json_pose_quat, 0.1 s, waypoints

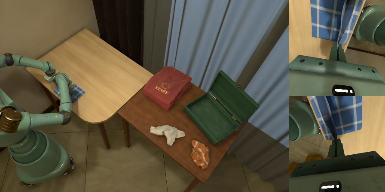R 473 -89 98, 4 0 -100, 100 0 4, 3. L 470 83 96, 4 0 -100, -100 0 -4, 3. Base. Camera 98 -1140 1615, 41 34 -84, 66 -75 2
{"right": {"position": [0.473, -0.089, 0.098], "rotation": [0.014, 0.707, 0.706, 0.015], "gripper": 0.003}, "left": {"position": [0.470, 0.083, 0.096], "rotation": [0.013, -0.708, 0.706, -0.015], "gripper": 0.003}, "base": [0.000, 0.000, 0.000]}

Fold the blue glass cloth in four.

{"right": {"position": [0.511, -0.087, 0.070], "rotation": [0.021, 0.705, 0.708, 0.026]}, "left": {"position": [0.506, 0.084, 0.069], "rotation": [0.022, -0.707, 0.706, -0.026]}, "base": [-0.001, 0.000, 0.000]}
